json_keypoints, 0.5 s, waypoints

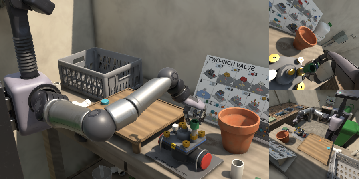R 490 -414 185, -1 0 -100, 84 -54 -1, 16, tips 13 20 104, 13 58 105, 5 38 53, -8 36 47. Base. Camera -179 -1133 768, 47 78 -42, 85 -53 -4
{"arm": {"points": [490.9, -414.8, 305.3, 475.1, -404.7, 185.5, 505.2, -424.2, 185.2], "thumb": [13.0, 19.6, 104.3], "index": [13.2, 57.9, 105.0], "middle": [5.5, 38.0, 52.7], "ring": [-8.2, 35.5, 46.6]}, "base": [0.0, 0.0, 0.000]}

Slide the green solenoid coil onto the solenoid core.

{"arm": {"points": [490.5, -414.8, 292.0, 481.0, -408.7, 172.0, 498.5, -420.0, 171.9], "thumb": [13.8, 35.9, 100.1], "index": [14.8, 43.0, 100.4], "middle": [5.5, 38.1, 52.6], "ring": [-8.2, 35.1, 47.0]}}
